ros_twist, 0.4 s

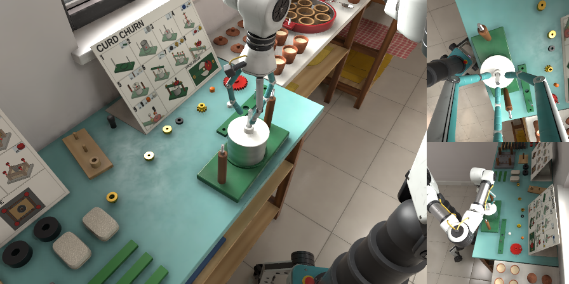R 357 -261 979, 1 1 -100, 25 -97 -1, 37, tips 0 -25 199, 22 13 200, -21 12 199. Base. Camera 370 333 1556, 9 -64 -76, -99 -14 0

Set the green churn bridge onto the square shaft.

twist: {linear: {x: 0.011, y: -0.094, z: 0.048}, angular: {x: 0.01, y: -0.01, z: 0.39}}
gripper: {position: 0.044}
thumb: {thumb_x: 0.000, thumb_y: -0.010, thumb_z: 0.000}
index: {index_x: 0.009, index_y: 0.005, index_z: 0.000}
middle: {middle_x: -0.011, middle_y: 0.005, middle_z: 0.000}
cmd_vel: {linear: {x: 0.000, y: 0.000}, angular: {z: 0.000}}
